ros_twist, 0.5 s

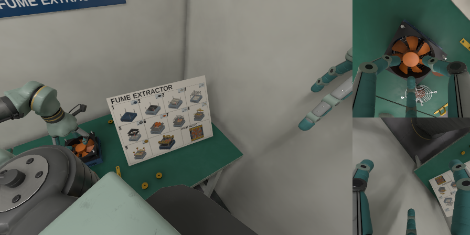R 449 -56 433, 0 0 -100, 0 100 0, 142, tips 0 -82 147, 71 41 147, -71 41 147. L 135 598 116, 3 4 -100, 59 -81 -1, 47, tips 0 32 146, 27 -16 146, -27 -16 146. Base. Head 38 46. Camera 87 52 645, 55 43 -72, 62 -79 0

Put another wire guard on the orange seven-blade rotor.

right_twist: {linear: {x: 0.000, y: 0.000, z: 0.000}, angular: {x: 0.00, y: 0.00, z: 0.00}}
right_gripper: {position: 0.142}
right_thumb: {thumb_x: 0.000, thumb_y: 0.000, thumb_z: 0.000}
right_index: {index_x: 0.000, index_y: 0.000, index_z: 0.000}
right_middle: {middle_x: 0.000, middle_y: 0.000, middle_z: 0.000}
left_twist: {linear: {x: 0.104, y: -0.132, z: 0.127}, angular: {x: -0.02, y: 0.02, z: -0.10}}
left_gripper: {position: 0.049}
left_thumb: {thumb_x: 0.000, thumb_y: 0.000, thumb_z: 0.000}
left_index: {index_x: 0.000, index_y: 0.000, index_z: 0.000}
left_middle: {middle_x: 0.000, middle_y: 0.000, middle_z: 0.000}
cmd_vel: {linear: {x: 0.000, y: 0.000}, angular: {z: 0.000}}
head: {pan: 0.00, tilt: 0.00}
